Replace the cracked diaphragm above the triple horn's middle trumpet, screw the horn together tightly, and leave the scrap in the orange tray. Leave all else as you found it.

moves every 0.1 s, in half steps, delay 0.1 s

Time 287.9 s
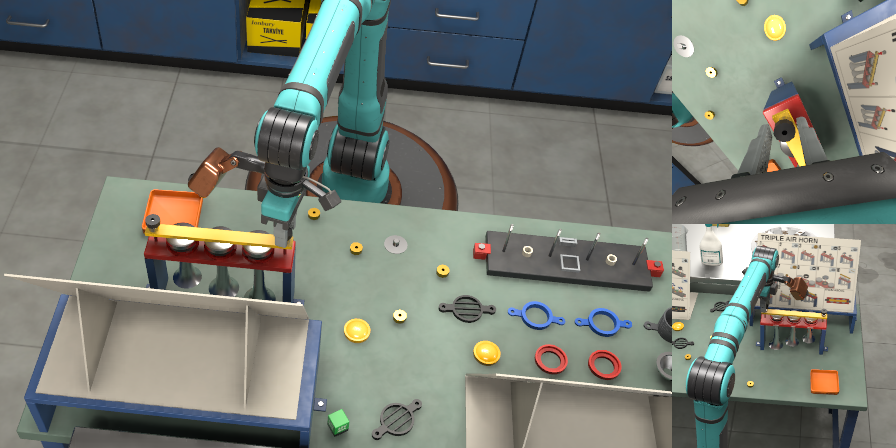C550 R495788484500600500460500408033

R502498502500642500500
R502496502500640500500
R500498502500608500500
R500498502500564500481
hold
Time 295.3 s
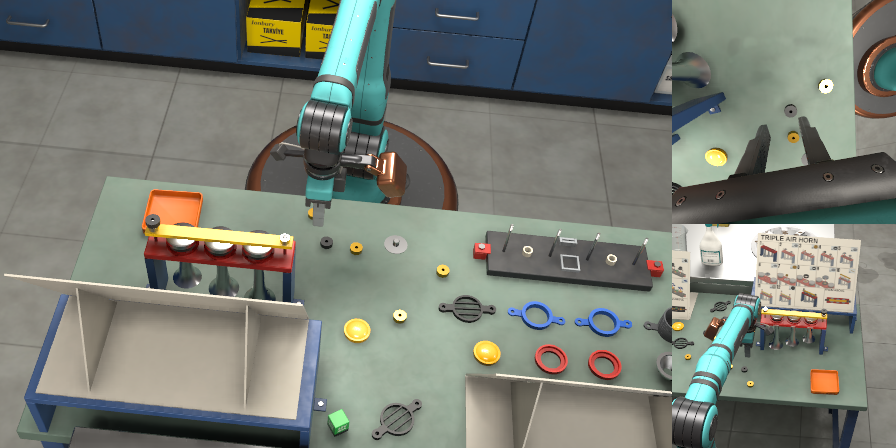C550 R509812518500600500511500599037

R416396467500602500500
R412410465502620500500
R410424465500628502500
R410436467500630502500
R410446467500630502500
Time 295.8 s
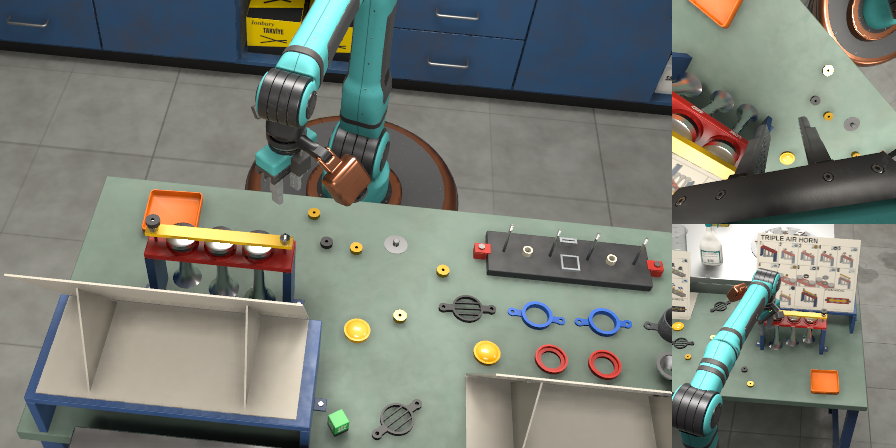C550 R493791511501600500572499569037

R410454465500630502500
R408462465500630502500
R408468465500630502500
R406474465500630502500
R404480463500630502500
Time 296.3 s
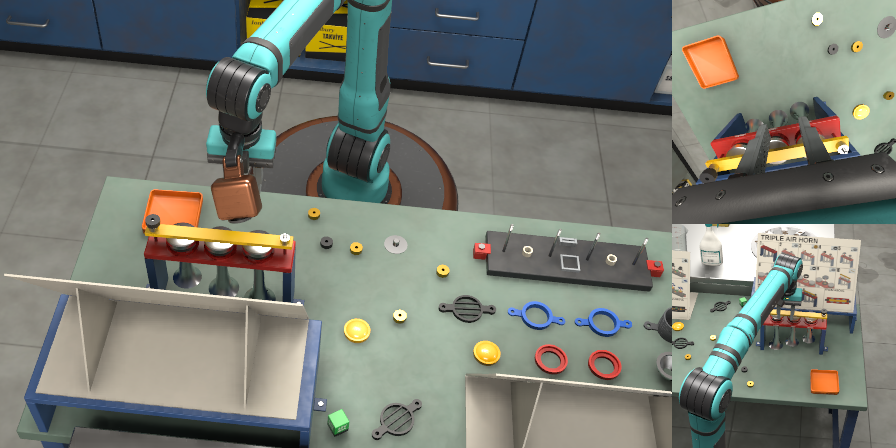C550 R474782504501600500599499483037

R398486460500630502500
R392494458500630502500
R388502456502628502500
R388518456502620500500
R394534458502606500500
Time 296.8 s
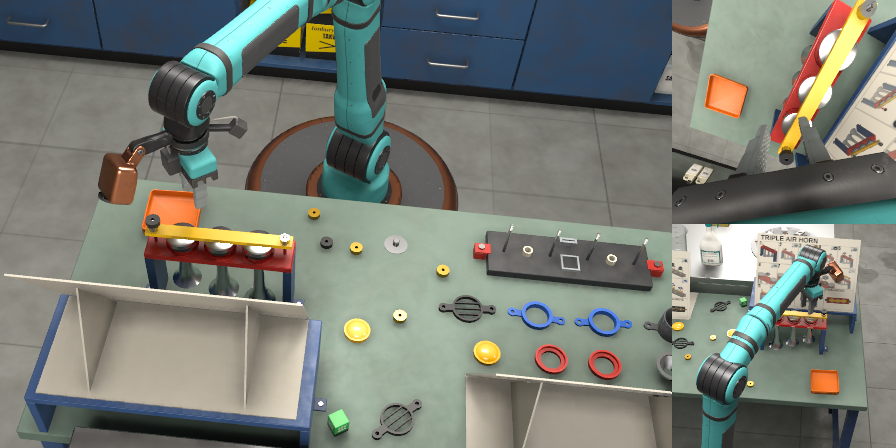C550 R453779495500600500545499411037

R420548470500578502500
R453550483500550502500
R482538495500524502500
R496522500
hold
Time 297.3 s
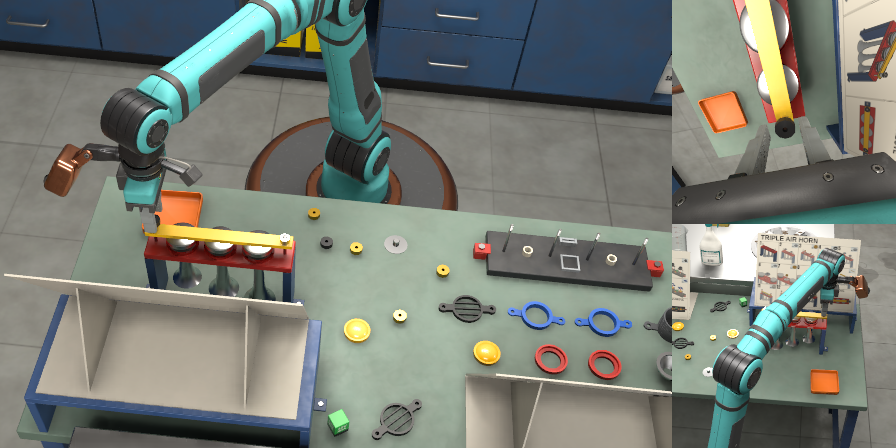C550 R438788489500600500492500400037

R502502500500500502477
hold
hold
hold
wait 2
R502496502500454500500
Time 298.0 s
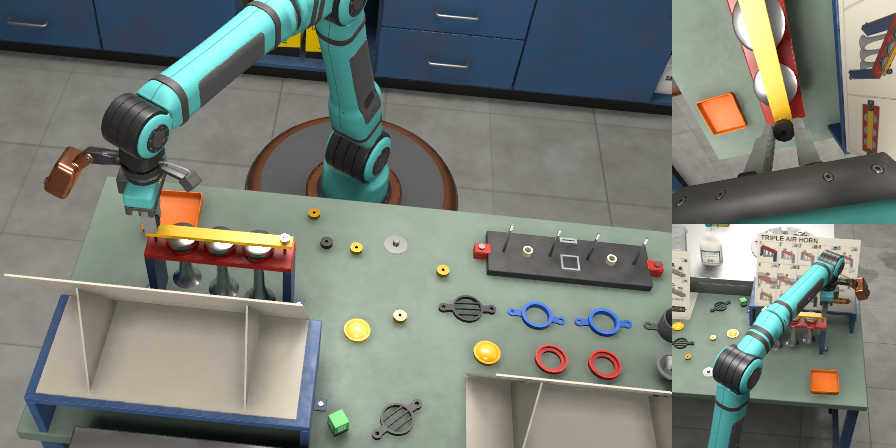C550 R437789489500600500491500400024

R502496502500408500500
R502496502500368500500
R502496502500358500500
R504496502500356500500
R504496502500356498500
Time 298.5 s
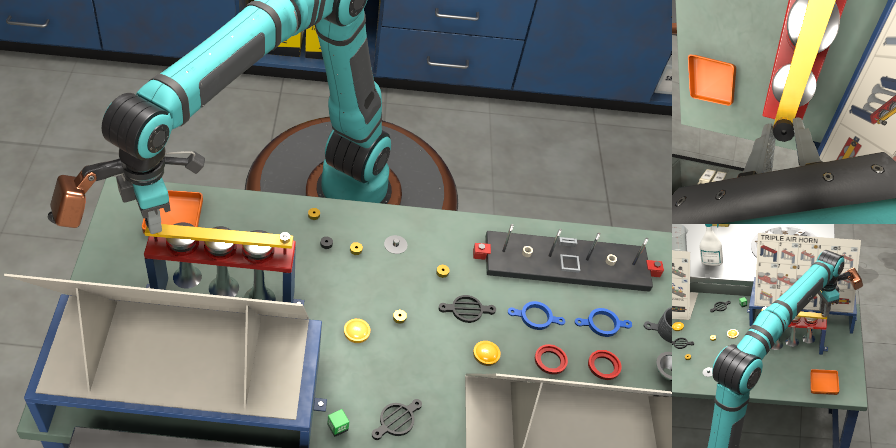C550 R437789489499600500550500413024

R504496502500356498500
R502496502500356498500
R502496502500356500500
R502496502500358500500
R502496502500358500500
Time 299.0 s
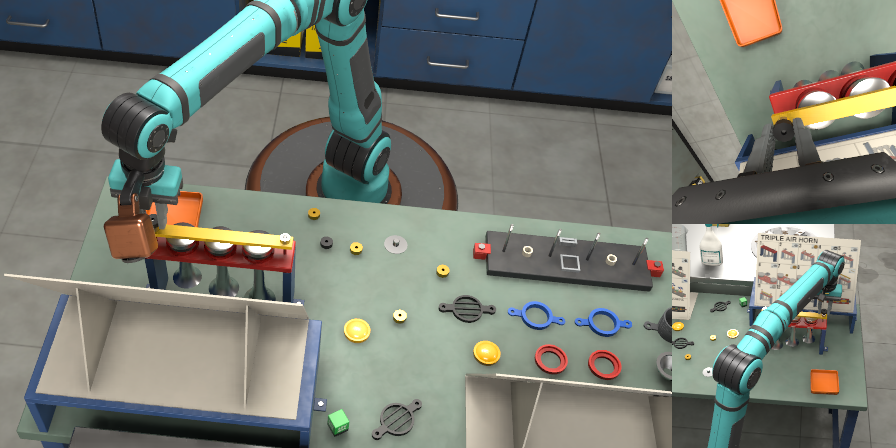C550 R437789489500600500600500499024

R502496502500356500500
R502496502500356500500
R502496502502356500500
R502496502502356500500
R502496502500356500500
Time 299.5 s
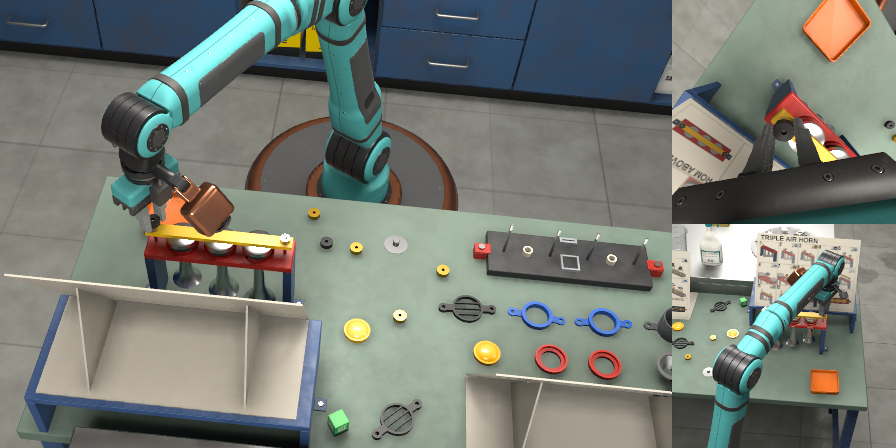C550 R437789489500600500552500586024

R502496502500356500500
R502496502500358500500
R502496502500372500500
R502496502500412500500
R502496502500456500510
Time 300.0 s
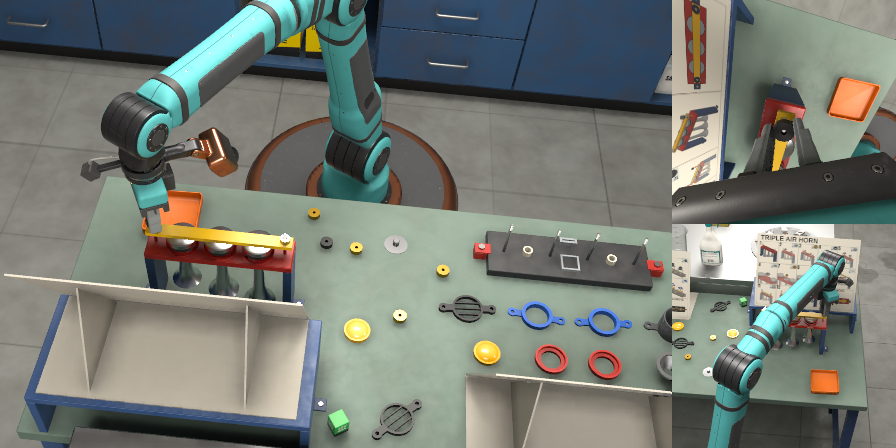C550 R437789489500600500454500589024

R502498502500488500509
hold
R502498502
hold
hold
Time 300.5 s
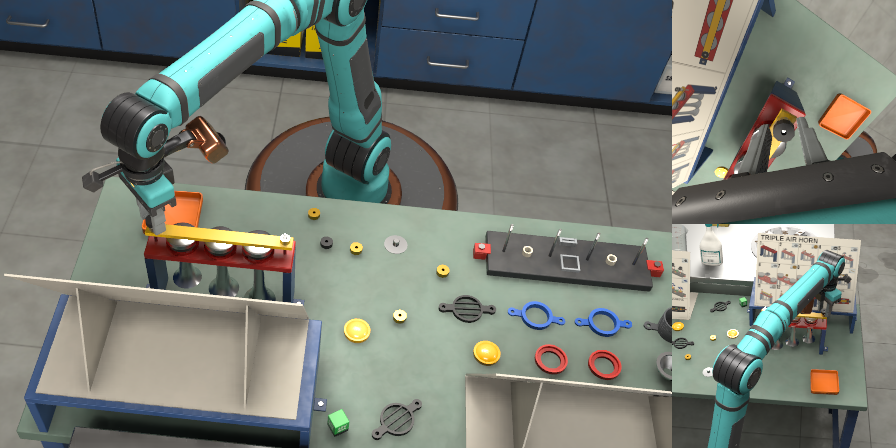C550 R437789489500600500438500578033

R502496502500546500500
R502496502500592500500
R502496502500630500500
R502498502500642500500
R502498502500644500500
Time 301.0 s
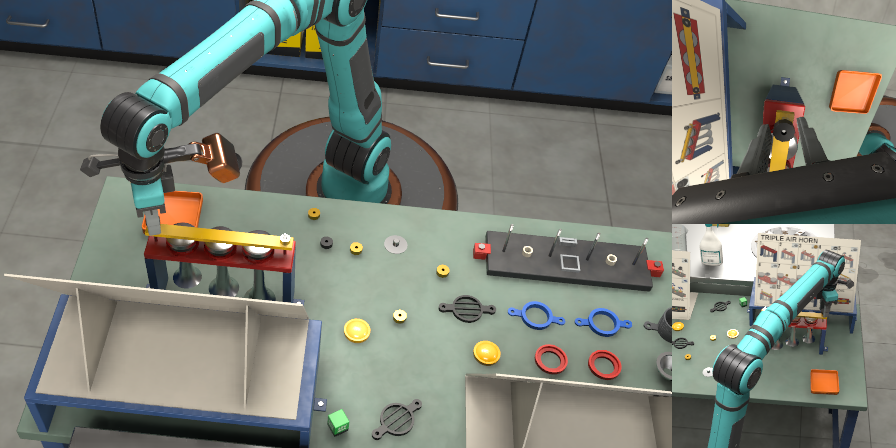C550 R437789489500600500483500599033

R502498502500644500500
R502496502500644500500
R502496502500644500500
R502496502500644500500
R504498502500642502500
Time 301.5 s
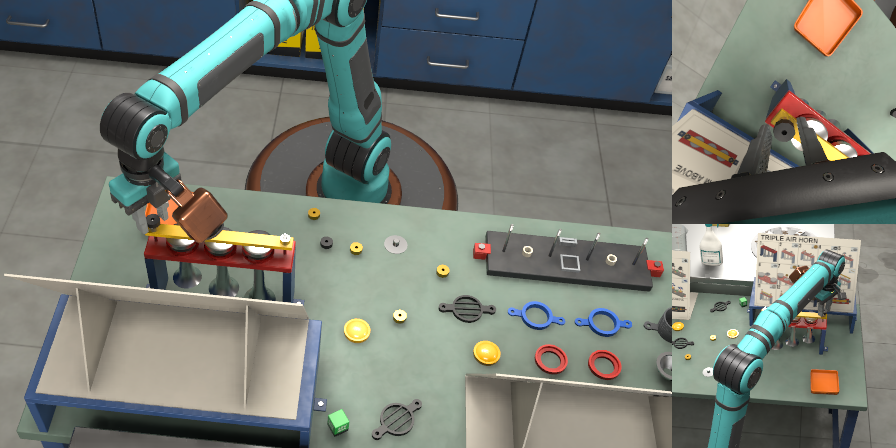C550 R437789489501600501577499564033

R504498502500642502500
R504498502500642502500
R502496502498644502500
R502496502498644502500
R502496502500644502500
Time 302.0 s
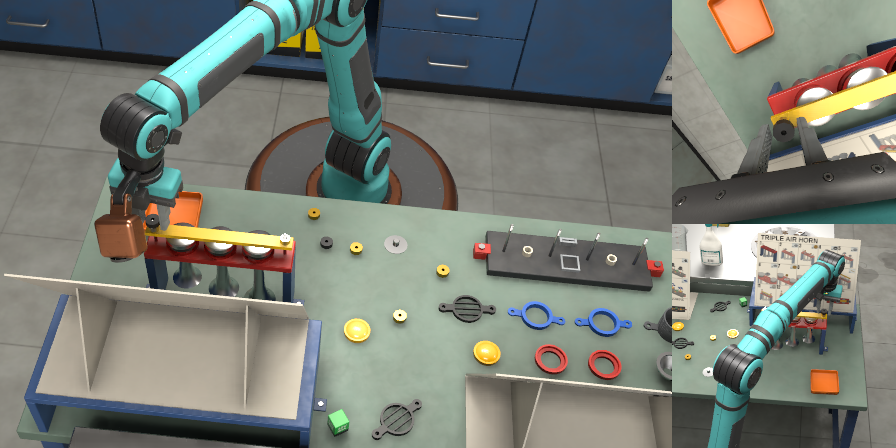C550 R437789489501600500594500467033

R502496502500644502500
R502498502500644500500
R502498502500644502500
R502498502500642500500
R502496502500642502500
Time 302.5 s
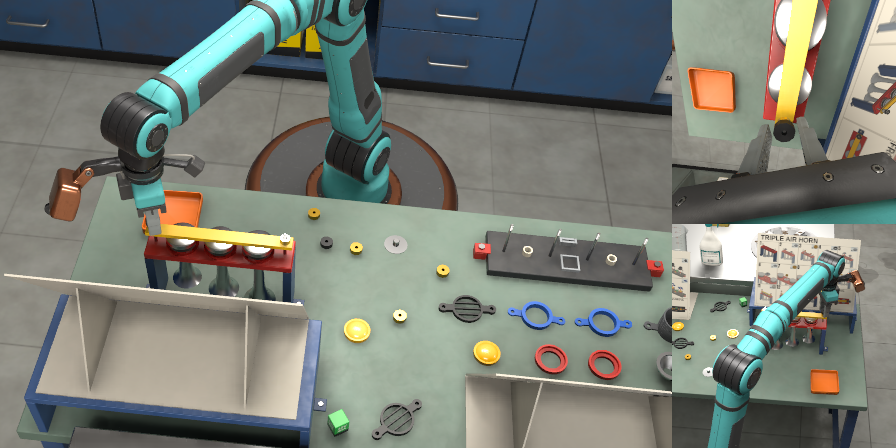C550 R437789489500600500519500402033

R502496502500642500500
R502496502500644500500
R502496502500644500500
R502498502502644500500
R502496502502644500500
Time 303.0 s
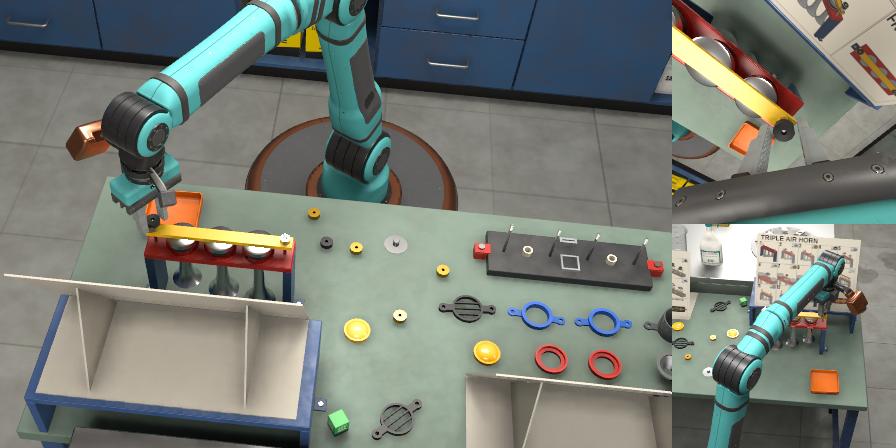C550 R437789489500600499425499433033

R502496502502642500500
R502496502500640500500
R502498502500608500500
R502498502500564500481
hold
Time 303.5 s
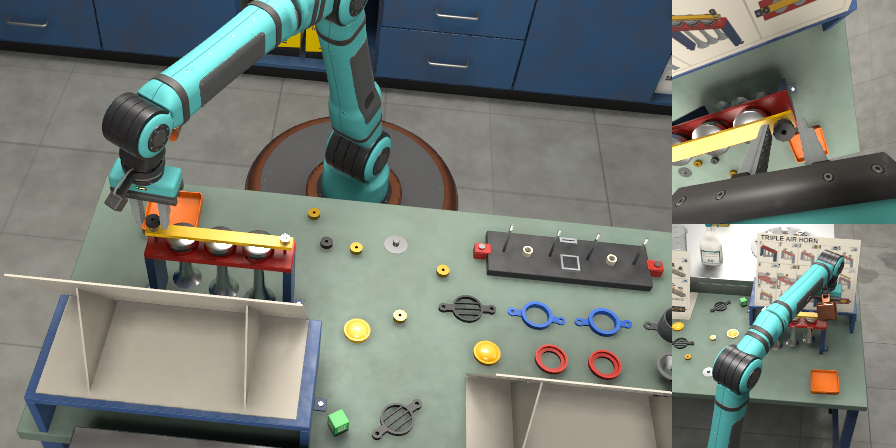C550 R437789489499600500402499522033

hold
hold
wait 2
R502496502500454500500
R502496502500408500500
R502496502500368500500
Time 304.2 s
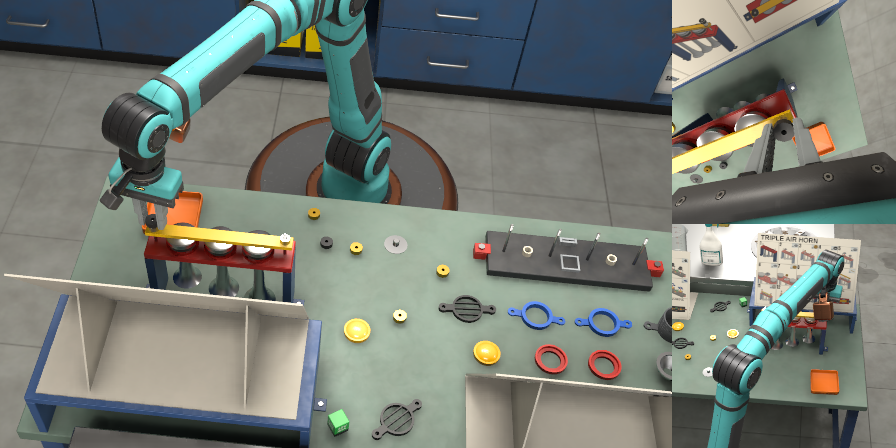C550 R437789489500600500403500523024

R502496502500358500500
R502496502500356500500
R502496502500356500500
R502496502500356500500
R502496502500358498500
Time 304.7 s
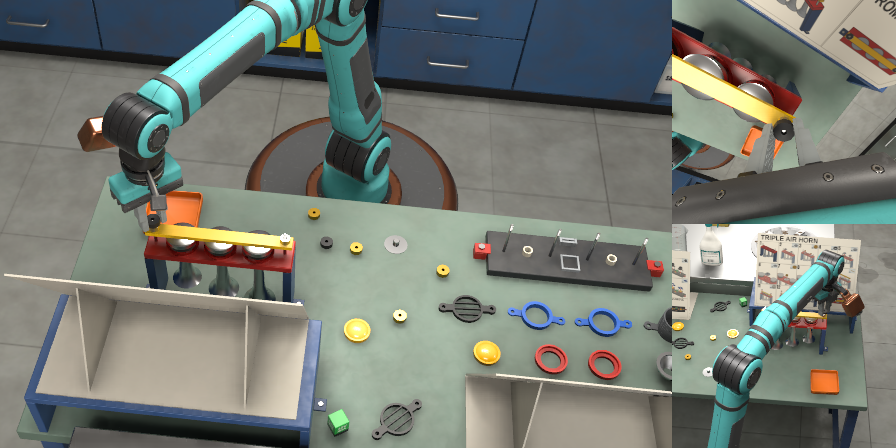C550 R437789489499600500427500432024

R504496502500358498500
R504496502500358500500
R504498502500356500500
R504498502500356500500
R504496502500356498500
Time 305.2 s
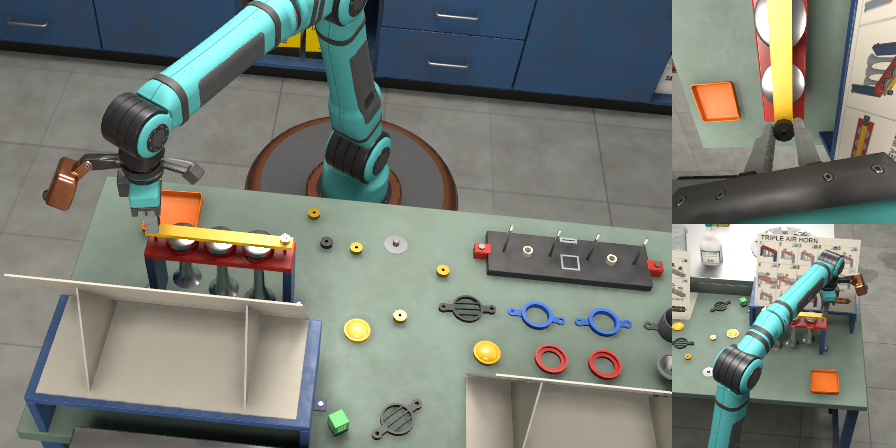C550 R437789489500600500521500402024

R502496502500356498500
R502496502500356498500
R502496502500356500500
R502496502500356500500
R502496502500356500500
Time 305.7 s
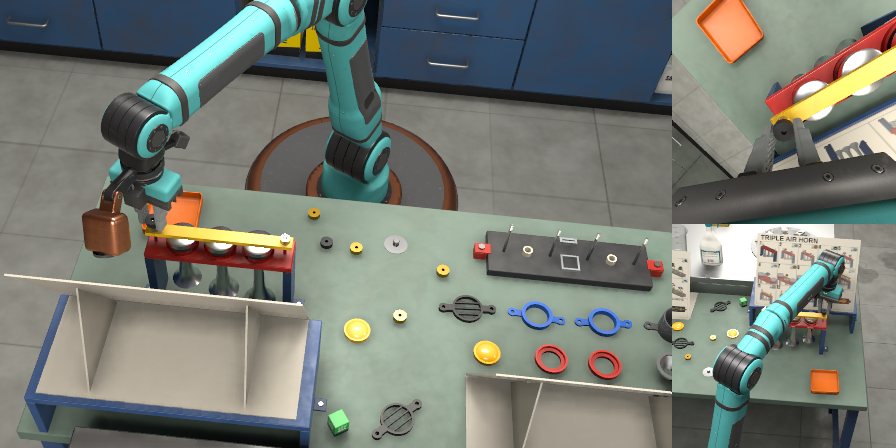C550 R437789489500600500595500469024

R502496502500356498500
R502496502500358498500
R502496502500358498500
R502496502500358498500
R502496502500356500500
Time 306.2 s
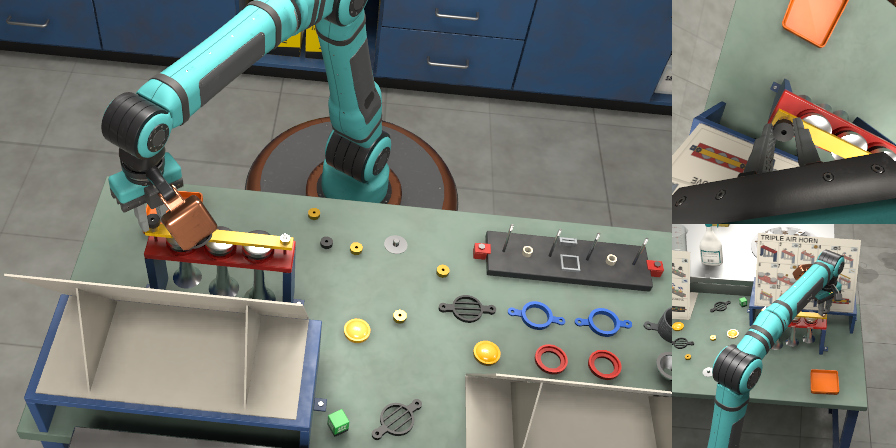C550 R437789489500600500575500566024

R502496502500356500500
R502498502502356500500
R502496502502358500500
R502496502500360500500
R502498502500392500500
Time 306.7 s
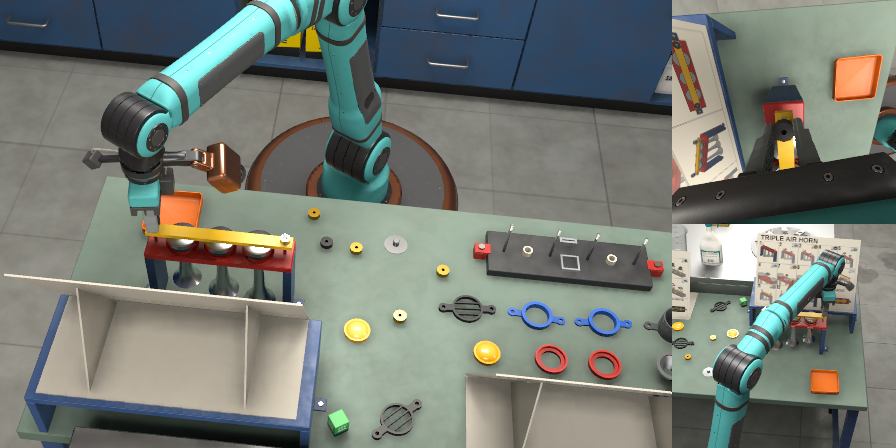C550 R437789489500600500481500598024

R502498502500436500510
R502498502500476502509
hold
R502496502
R502496502500500500500
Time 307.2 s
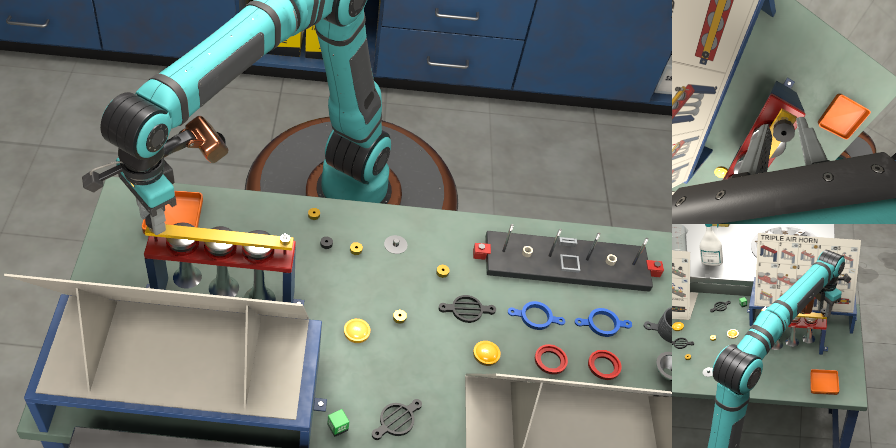C550 R437789489500600500437500578033

hold
hold
hold
hold
R502496502500546500500
R502496502500592500500
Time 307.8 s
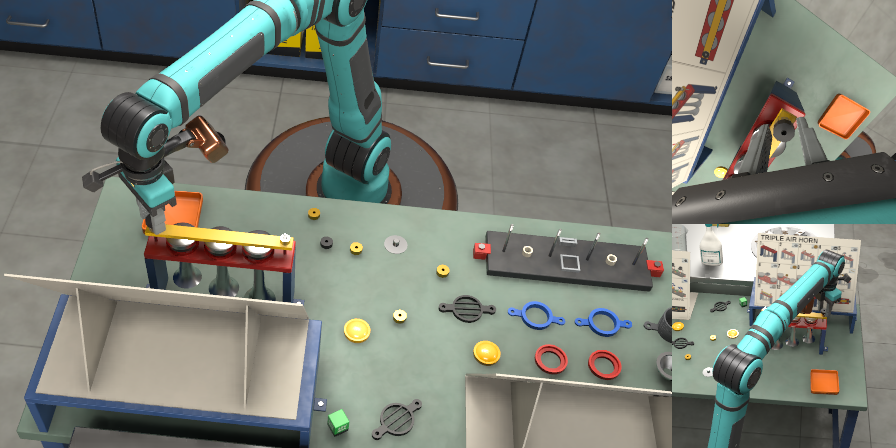C550 R437789489500600500438500578033

R502496502500632500500
R502498502500642500500
R502498502500644500500
R502498502500644500500
R502496502500644500500
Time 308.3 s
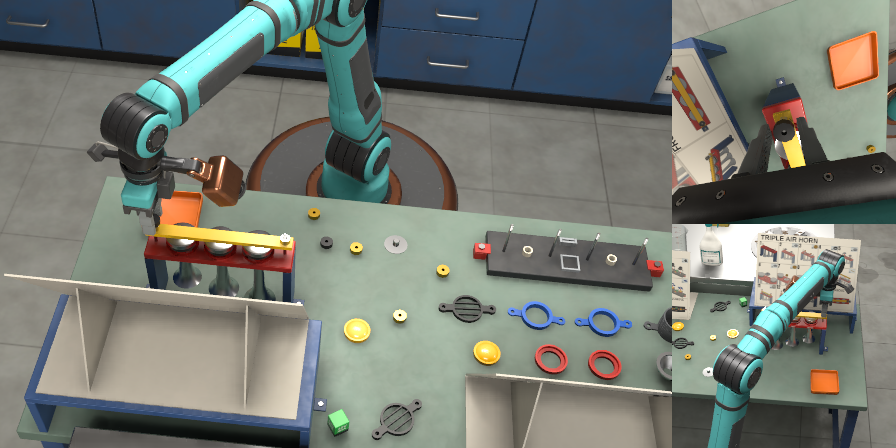C550 R437789489500600501524499597033

R502496502498644502500
R504496502498644502500
R504498502498644502500
R504498502500644500500
R502498502500642500500
